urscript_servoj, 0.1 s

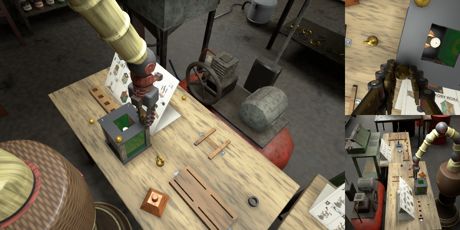R joints 10 8 39 105 1 28 164, 482 -76 200, 0 0 -100, -10 99 0, 23. Torso joints 351. Camera 139 -424 863, 51 34 -79, 61 -79 6
servoj([0.1731, 0.1455, 0.6784, 1.8314, 0.0109, 0.4854, 2.8547])
rq_move(210)
set_torso([0.351])

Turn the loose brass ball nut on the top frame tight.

servoj([0.1724, 0.1448, 0.6803, 1.8309, 0.0062, 0.4817, 2.5496])
rq_move(181)
